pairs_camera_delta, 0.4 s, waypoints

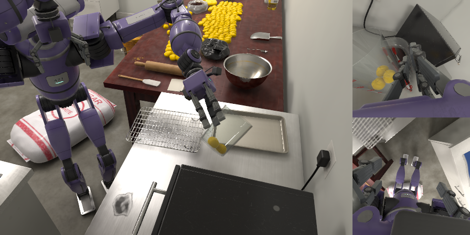R -371 -171 897, 1 74 67, -87 33 -36, 128. L 121 7 863, 30 85 -43, -49 -25 -83, 9. Camera 805, -1 -74 -67

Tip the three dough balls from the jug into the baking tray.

R: position x=+0 y=+0 z=+0 grip=+1 | L: position x=+31 y=-25 z=+38 rotation rx=-4.5 ry=-3.4 rz=+5.5 grip=-9
